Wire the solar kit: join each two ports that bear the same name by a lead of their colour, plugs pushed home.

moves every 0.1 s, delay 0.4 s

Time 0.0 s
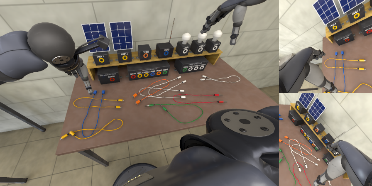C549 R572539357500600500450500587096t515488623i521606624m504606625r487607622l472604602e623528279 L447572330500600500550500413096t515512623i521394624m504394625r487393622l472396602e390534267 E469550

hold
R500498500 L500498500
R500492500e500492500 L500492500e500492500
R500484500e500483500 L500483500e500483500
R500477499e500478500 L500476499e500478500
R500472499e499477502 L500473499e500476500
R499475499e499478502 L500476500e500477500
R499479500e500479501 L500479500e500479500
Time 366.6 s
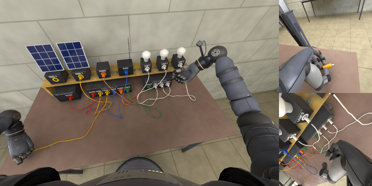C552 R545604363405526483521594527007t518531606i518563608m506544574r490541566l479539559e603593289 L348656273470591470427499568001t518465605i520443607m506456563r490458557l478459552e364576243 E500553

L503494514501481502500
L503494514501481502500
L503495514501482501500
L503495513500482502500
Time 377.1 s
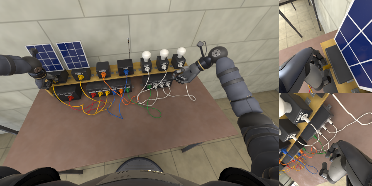C552 R547605361405526484521594527007t518531606i518563608m506544574r490541566l479539559e605594286 L367621370525586544592465516006t517468607i518437608m506456574r490459565l479461559e377527285 E500553

R534505461500503500500 L521498466503511486500
R534506462500503500500 L521501468502511485500
R534506461500503500500t499491500i499508500 L522501468501512485500t500509500i499492500
R534505461500504500500t497484503i498516502 L523501467501512485500t499516502i498484500
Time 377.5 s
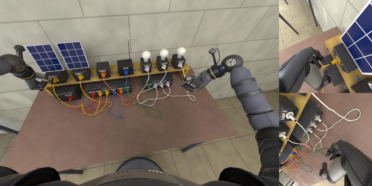C552 R559607346404525489522594526007t518531606i518563608m506544574r490541566l479539559e617594269 L372613358543580543587451504006t517468607i518438608m506456574r490460566l479461559e366529266 E500553

R534505460500503500500t497484509i498519509e514484450 L524501467501512484500t496520509i497482508e502581458
R534505460500503500500t497487507e505494452 L523502467500512484500t497513507i498488507e509562468
R533506463499503500500t499493504 L521502466498511485500i499493506
R530506467499503501500t500496502 L522500467498511485500t500503502
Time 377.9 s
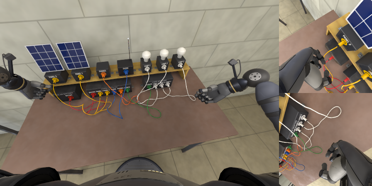C552 R574609330403526495523594525020t517523607i517571609m506544574r490541566l479539559e627587247 L382613344565567535574434489019t517477607i517429608m506456574r490460566l479461559e360553244 E500553

R524505473 L522500467498512485500t500501501i500499501
R517504479500501500500 L522501467497512485500t501501501
R510503488499501500500 L521501469496511486500t501500500
R504502495 L518501473496510488500
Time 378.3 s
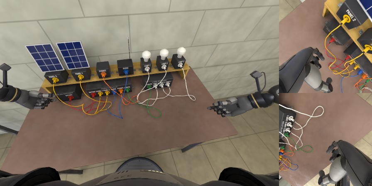C552 R586610316403526499525594524038t514511614i515584617m506544574r490541566l479539559e628586232 L392613331582552524557420480038t514490614i515416616m506456574r490460566l479461559e363571234 E500553

L515500478497508490500
R500501500500500500500 L511500484498506493500
R500500500 L507500490499504496500
L502500496499502498500
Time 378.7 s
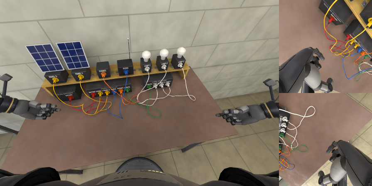C552 R593611308403525501525594524039t515510616i515584617m506544574r490541566l479539559e625589222 L401612316594534507535409476040t515491616i515416617m506456574r490460566l479461559e367581227 E500553

hold
L500500501
hold
hold
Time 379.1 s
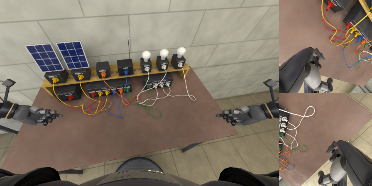C552 R593611308403525501525594524039t515510616i515584617m506544574r490541566l479539559e625589222 L405612310597525499524406476039t515491616i515416617m506456574r490460566l479461559e369584223 E500553

hold
R499500500 L500500501
hold
hold
hold
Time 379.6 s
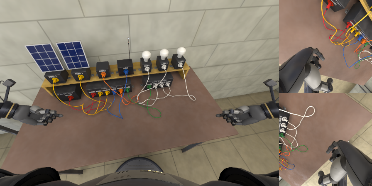C552 R593611308403525501525594523039t515510616i515584617m506544574r490541566l479539559e625589222 L405612310597525499524406476039t515491616i515416617m506456574r490460566l479461559e369584223 E500553

L506503504502498502500t500497496i500504494
L514506510504495505500t501488491i501512491
L523506518505492509500i501511493
L529504525507490511500t501491495i501509497
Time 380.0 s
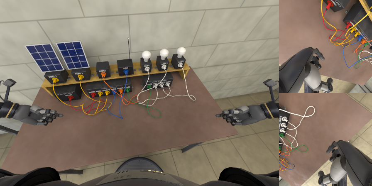C552 R592612308403525501525594523039t515510616i515584617m506544574r490541566l479539559e625589222 L405612310597525499524406476039t515491616i515416617m506456574r490460566l479461559e369584224 E500553

L533502529508489513500t501493498i501510499
L534500529507489514500t501492500i501510500
L531499526506490512500t501493500i501505500
L527499522506491510500t501493500i501504500
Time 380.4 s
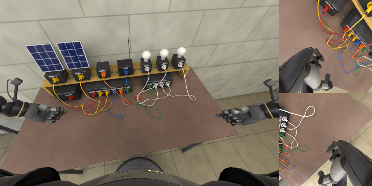C552 R592611308403525501525594523039t515510616i515584617m506544574r490541566l479539559e625589222 L413614316594534509535410473023t516480607i516427608m506456574r490460566l479461559e369584224 E500553

L525500521505491510500t500500498i501506497m500500499r500500499e497497533
L525500521505491510500t500502500i500502500m500500501r500500501e512528535
L526499523505491511500t500499500r500500501e524547538
L530500525505490512500m500500501
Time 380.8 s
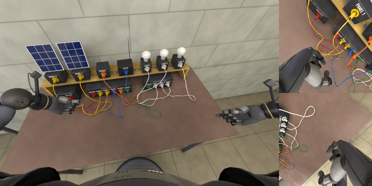C552 R592612308403525501525594523039t515510616i515584617m506544574r490541566l479539559e625589222 L426615328584549526555421471009t517471607i518437608m506456574r490460566l479461559e365578234 E500553

L533499528505489514500t501496498i501504498m500500499r500500499
L534501529505488515500t500499500i500499500m500500499r499500500
L532505527504488515500i500499500
R500500500 L528513522504488515500
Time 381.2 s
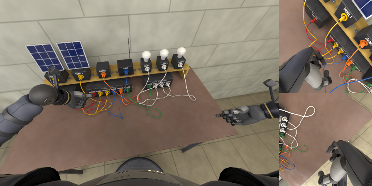C552 R592612308403525501525594524039t515510616i515584617m506544574r490541566l479539559e625589222 L438616339569560542572435475006t518468606i518439608m506456575r490460566l479461559e373592254 E500553

L521522517504488516500
L515531512503489516500r501500500
L510539508503489516500
L507543505502488515500e534521500
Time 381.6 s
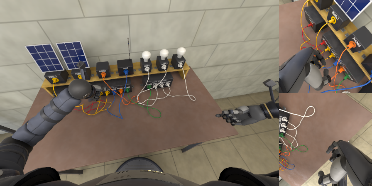C552 R592612308403525501525594523039t515510616i515584617m506544574r490541566l479539559e625589222 L451619351546569556588454485004t518467606i518439608m507456574r490460566l479460559e393605276 E500553

L505545504502488515500e542527491
L505544507501489515500e546526489
L503541511500490514500e546519492
L501532515500492511500e537510499
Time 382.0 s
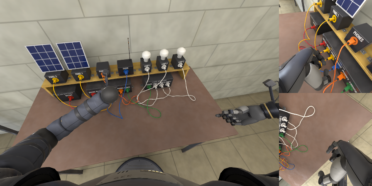C552 R592612308403525501525594523039t515510616i515584617m506544574r490541566l479539559e625589222 L455635356518574564597476500004t518467606i518439608m507456574r490460566l479460559e409613280 E500553

L498521518500495507500e524502506
L496512518500497503500
L497506513500498501500
L498503508
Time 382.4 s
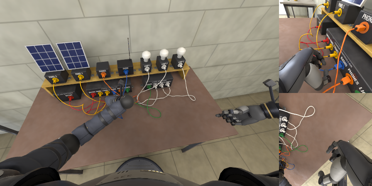C552 R592612308403525501525594524039t515510616i515584617m506544574r490541566l479539559e625589222 L456652360494575566599496514004t518467606i518439608m507456574r491460566l479460559e427621278 E500553

L498502505500500501500
L499501503
hold
hold
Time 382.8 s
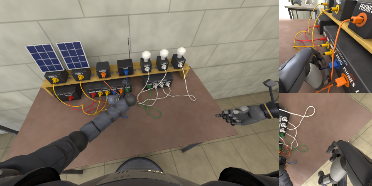C552 R592612308403525501525594523039t515510616i515584617m506544574r490541566l479539559e625589222 L455655366489574566599499517004t518467606i518439608m507456574r491460566l479460559e432620281 E500553

hold
L499500501t500499500
L498499501t501494498i501505498m500500499r500500499l500500499
L497499501t500497500i500503500m500500501r499500500l500501500
L498499501t500495498i500504498m499500500r499500499
Lt501489495i501510495m500500497r500500497l500500498
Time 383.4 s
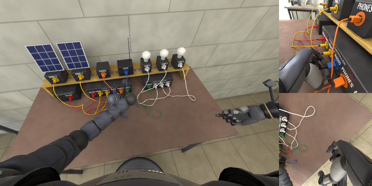C552 R592612308403525501525594523039t515510616i515584617m506544574r490541566l479539559e625589222 L455656367489574566599500517004t518467606i518439608m507456574r491460566l479460559e432620281 E500553

L499500502t502487493i502511493l501500497
L499500503t502490495i502510495m500500497r500500497
L499500504m500500497r500500497l501499498
L499500506t502489494i502511494m500500497l500500498
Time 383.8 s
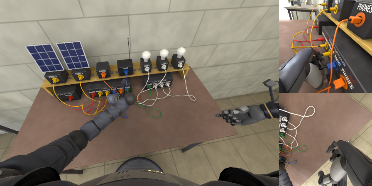C552 R592612308403525501525594523039t515510616i515584617m506544574r490541566l479539559e625589222 L454655367489574566599500517000t517464606i518442607m506456574r490460566l479461559e431620281 E500553

L499500507i502512494m500500497r500500497l500500498
L499500509t503488493i503513493m500500497l500500498
L498500510t503489494i503512493m500500497r500499497l500499498
L498500510m500500497l500499498
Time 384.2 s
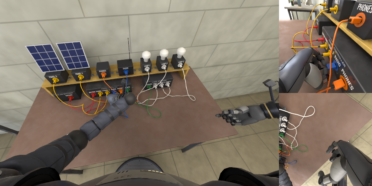C552 R592612308403525501525594524039t515510616i515584617m506544574r490541566l479539559e625589222 L454655368489575566599500517000t517463605i518442607m506456569r490460561l479460555e431620282 E500553

L497500510i501512493
Lm500499498r500499499l500499499
Lt505488495i498514492l500499499
hold
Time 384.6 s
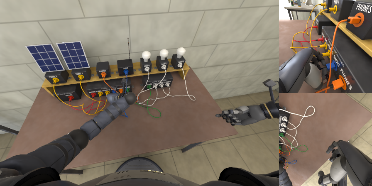C552 R592612308403525501525594524039t515510616i515584617m506544574r490541566l479539559e625589223 L454655369489575566599500517000t515463604i522441608m506456565r490460558l479460553e432619283 E500553

Lr499499499l500499499
hold
L498502504
L499502502r500499500
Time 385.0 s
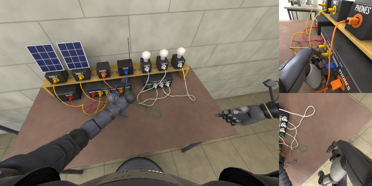C552 R592612308403525501525594524039t515510616i515584617m506544574r490541566l479539559e625589223 L454655370489574566599500517000t512462603i519440608m506455563r490459557l478459551e432619283 E500553

L499502500t506492498i502510494m500500502r500500501l500501501
L499502499t505500501i500503497m500501506r500501503l501502505
L499502498t504505503i499498500m500503509r500502508l501503506
L500501498t503506503i499497500m500501508r500501505l501502506
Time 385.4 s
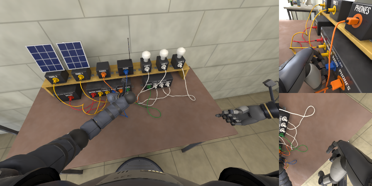C552 R592612308403525501525594524039t515510616i515584617m506544574r490541566l479539559e625589222 L454655369489574566599500517000t513463603i518441608m506455563r490458556l478458551e432619283 E500553

L500500498t502506503i499496501m500500505
L500500497t502505502i500498500r500500502
Lm500499502l500500502
Li500501500r500500502
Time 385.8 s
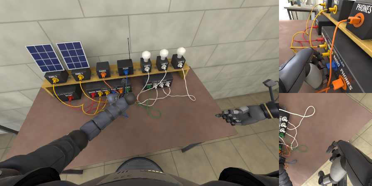C552 R592612308403525501525594524039t515510616i515584617m506544574r490541566l479539559e625589222 L454655368489574566599500517002t517466605i518439608m506458571r490460563l479461557e432620281 E500553

Lt500502501r500500502
Lt499501501
L501500499
L503499495t499500500
L505497490500501499500
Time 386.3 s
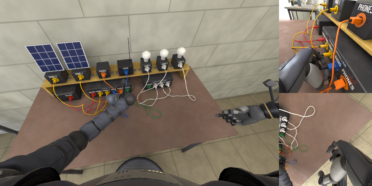C552 R592612308403525501525594523039t515510616i515584617m506544574r490541566l479539559e625589222 L454655367489574566599500517008t519470607i518438608m507456574r490460566l478461560e431620281 E500553

L505494484500502497500t499500499
L503489481500503496500t499499499
L500478482500505493500t500499499e489509479
L498467485500508489500e492511473
L496460488500510486500e496510474
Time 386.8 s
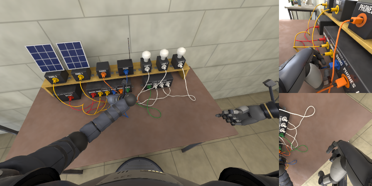C552 R592612308403525501525594523039t515510616i515584617m506544574r490541566l479539559e625589222 L455654364490575566599499516007t518470607i518438608m507456574r490460566l478461560e430621278 E500553

L494456493500511485500t500504500i500496500e493504485
L493455495499511485500t499512502i499487500e488498496
L492457495498511485500t497517506i497480507e486495502
L489462493497511485500t496515508i498485507e485496501
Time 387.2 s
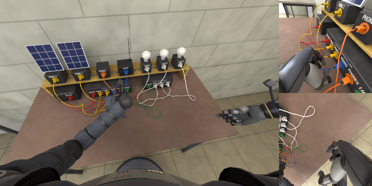C552 R592612308403525501525594523039t515510616i515584617m506544574r490541566l479539559e625589222 L456643357507575566599486506006t518469606i518438608m507456575r490460566l478461560e427625268 E500553

L484469488497511485500t497511507i498491506e483497496
L478479482497512485500
L473488477496512485500i500498501
L468494474496511485500
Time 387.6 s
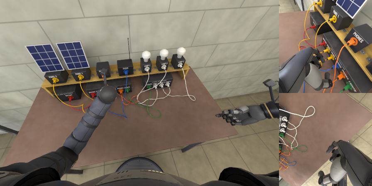C552 R592612308403525501525594524039t515510616i515584617m506544574r490541566l479539559e625589222 L454627354531572562594466493024t516480609i516425610m506456575r490460566l478461560e422624267 E500553

L465499471495511485500t501500500e469495464
L464501470495512485500e454484460
L464500470494512485500e455480460
L464500470493512485500e464479463
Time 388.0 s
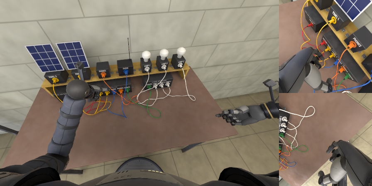C552 R592612308403525501525594523039t515510616i515584617m506544574r490541566l479539559e625589222 L445616345559564549580443479040t514491616i515416616m506456575r490460566l478461560e412624258 E500553

L465500471493512485500e471480467
L466499471493512486500e473478470
L466499470493512486500e475476473
L466498471492511487500e473470476
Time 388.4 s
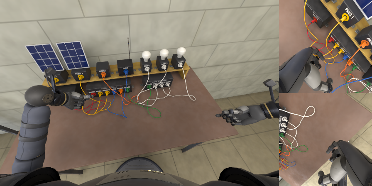C552 R592612308403525501525594523039t515510616i515584617m506544574r490541566l479539559e625589222 L432616334576554535564428473040t514491616i515415616m506456575r490460566l478461560e398618245 E500553

L469497474492510488500e472466481
L481497484495507492500e481476489
Le493491496
hold
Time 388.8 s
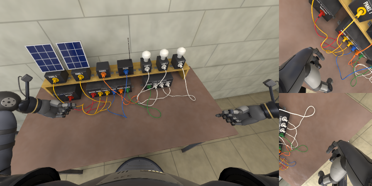C552 R592612308403525501525594523039t515510616i515584617m506544574r490541566l479539559e625589222 L415615318592537513539412472040t515491616i515415616m506456575r490460566l478461560e383606230 E500553

hold
hold
hold
L499501500
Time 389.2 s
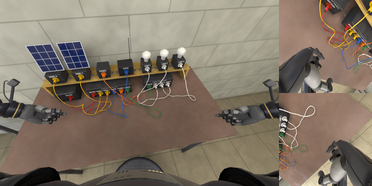C552 R592612308403525501525594523039t515510616i515584617m506544574r490541566l479539559e625589222 L409613313596529503528408475040t515491616i515415616m506456575r490460566l478461560e378599227 E500553

hold
hold
hold
hold
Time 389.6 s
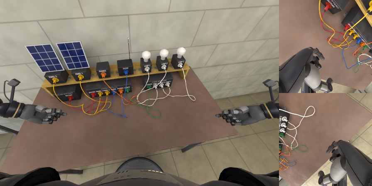C552 R592612308403525501525594523039t515510616i515584617m506544574r490541566l479539559e625589222 L409614313596529503529408475040t515491616i515415616m506456575r490460566l478461560e378599227 E500553

hold
hold
hold
hold
